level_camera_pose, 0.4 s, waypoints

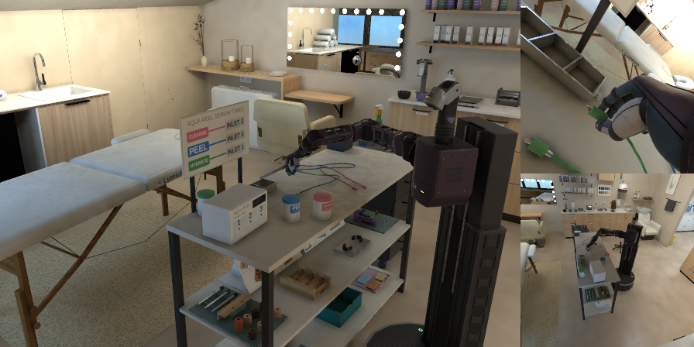R 142 759 2020, -5 100 -2, -81 -3 59, 8, tips 13 31 103, 20 52 105, 5 51 104, -8 34 48, -18 35 43. Base. Camera 1713, 0 35 94, 100 0 0
R535690755495600498419497559008t500500500i500500500m500500500r500500500l500500500 B500500500

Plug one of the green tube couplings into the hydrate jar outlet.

R534682755485598510423482561000t502516493i498490496m500493497r500501499l501499500
